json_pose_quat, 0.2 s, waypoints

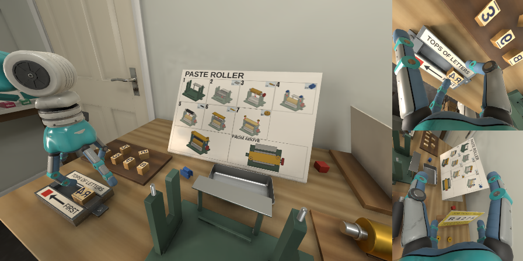R 418 -253 310, 47 75 -47, 83 -55 -5, 126, tips 0 -73 123, 72 0 123, 0 72 123, -72 0 123. L 318 361 62, -1 0 -100, 100 -8 -1, 44, tips 0 29 123, 94 0 110, 0 -29 123, -93 0 111. Camera 162 32 295, 84 31 -44, 35 -94 0
{"right": {"position": [0.418, -0.253, 0.310], "rotation": [0.260, -0.761, -0.394, -0.444], "gripper": 0.126, "thumb": [0.000, -0.073, 0.123], "index": [0.072, 0.000, 0.123], "middle": [0.000, 0.072, 0.123], "ring": [-0.072, 0.000, 0.123]}, "left": {"position": [0.318, 0.361, 0.062], "rotation": [0.003, -0.736, -0.676, 0.003], "gripper": 0.044, "thumb": [0.000, 0.029, 0.123], "index": [0.094, 0.000, 0.110], "middle": [0.000, -0.029, 0.123], "ring": [-0.093, 0.000, 0.111]}}

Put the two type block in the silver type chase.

{"right": {"position": [0.419, -0.253, 0.310]}, "left": {"position": [0.360, 0.372, 0.062], "rotation": [0.004, -0.753, -0.658, 0.003], "index": [0.096, 0.000, 0.109], "ring": [-0.095, 0.000, 0.110]}}
